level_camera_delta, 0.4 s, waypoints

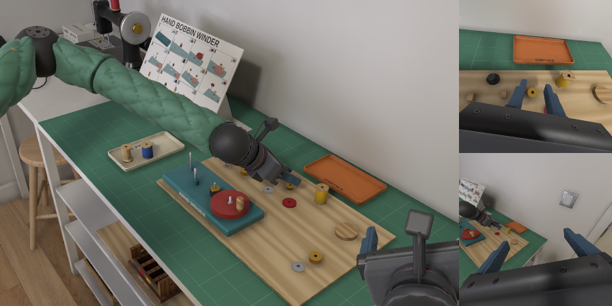R 249 416 456, 34 17 92, 87 -43 -25, 110. L 152 666 924, 71 63 31, 40 0 -92, 36. Camera 716, 0 54 84, 100 -1 0

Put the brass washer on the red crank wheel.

R500500500500500500500 L502519502
